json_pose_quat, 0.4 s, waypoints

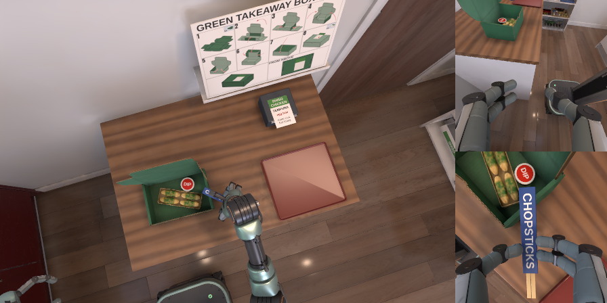R 575 -354 103, 21 14 -97, 74 -67 6, 18, tips 0 -20 130, 12 15 130, -12 15 131. L 472 240 152, 2 -73 -69, -100 -5 3, 46, tips 0 32 146, 12 -31 147, -12 -31 147. Base. Camera 523 -343 1147, 20 -6 -98, -31 -95 0
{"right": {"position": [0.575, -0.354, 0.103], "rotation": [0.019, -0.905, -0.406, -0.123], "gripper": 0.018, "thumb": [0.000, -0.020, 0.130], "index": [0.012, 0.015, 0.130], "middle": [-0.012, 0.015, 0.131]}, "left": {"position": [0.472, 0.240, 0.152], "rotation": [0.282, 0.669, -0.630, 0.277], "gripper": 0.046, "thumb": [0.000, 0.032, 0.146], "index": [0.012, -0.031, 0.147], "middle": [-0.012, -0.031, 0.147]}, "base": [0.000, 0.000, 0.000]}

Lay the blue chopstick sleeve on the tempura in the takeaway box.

{"right": {"position": [0.629, -0.203, 0.094], "rotation": [0.035, -0.843, -0.522, -0.121], "gripper": 0.003, "thumb": [0.000, -0.017, 0.128], "index": [0.012, 0.012, 0.129], "middle": [-0.012, 0.012, 0.129]}, "left": {"position": [0.472, 0.241, 0.152], "rotation": [0.282, 0.668, -0.630, 0.278], "gripper": 0.045, "thumb": [0.000, 0.031, 0.145]}}
